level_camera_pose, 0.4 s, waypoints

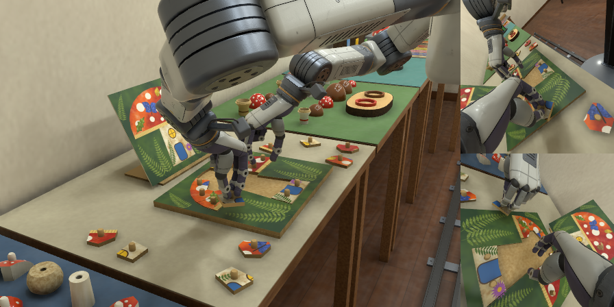R 63 411 977, -3 100 0, -98 -3 -19, 34, tips 15 22 125, 24 71 125, 6 71 126, -10 40 66, -22 40 59. L -8 411 814, 0 100 0, -58 0 -81, 5, tips 15 -34 124, 24 -53 125, 6 -55 125, -10 -41 61, -21 -40 55. Base. Camera 483, -1 38 92, 100 2 0
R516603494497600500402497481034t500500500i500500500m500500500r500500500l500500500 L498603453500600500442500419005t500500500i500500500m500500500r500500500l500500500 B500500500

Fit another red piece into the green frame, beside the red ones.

R542603515499600500419499441034i500501500m500501500l501500500 L516603478500600501411500454000t500497499i499501500m500502499
